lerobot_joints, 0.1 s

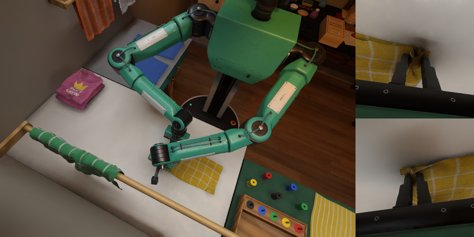R joints 74 36 -96 110 -122 78 -102, 553 -122 796, 25 0 -97, -1 100 0, 8. L joints 75 -11 -89 43 85 -87 54, 648 -130 795, -15 0 -99, 0 -100 0, 23. Torso joints 597. Base. Camera 871 -35 1664, -48 -14 -87, -42 90 9
{"right_j1.pos": 74.2, "right_j2.pos": 36.1, "right_j3.pos": -95.6, "right_j4.pos": 110.2, "right_j5.pos": -121.9, "right_j6.pos": 77.7, "right_j7.pos": -101.6, "right_grip.pos": 8, "left_j1.pos": 75.5, "left_j2.pos": -10.7, "left_j3.pos": -89.4, "left_j4.pos": 42.9, "left_j5.pos": 84.7, "left_j6.pos": -86.8, "left_j7.pos": 53.5, "left_grip.pos": 21, "t1.pos": 597.4, "forward.pos": 0.0, "left.pos": 0.0, "turn_left.pos": 0.0}

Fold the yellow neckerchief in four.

{"right_j1.pos": 74.0, "right_j2.pos": 36.0, "right_j3.pos": -95.6, "right_j4.pos": 110.0, "right_j5.pos": -122.0, "right_j6.pos": 77.5, "right_j7.pos": -101.6, "right_grip.pos": 6, "left_j1.pos": 75.2, "left_j2.pos": -10.1, "left_j3.pos": -89.4, "left_j4.pos": 43.6, "left_j5.pos": 84.5, "left_j6.pos": -86.5, "left_j7.pos": 53.7, "left_grip.pos": 19, "t1.pos": 596.9, "forward.pos": 0.0, "left.pos": 0.0, "turn_left.pos": 0.0}
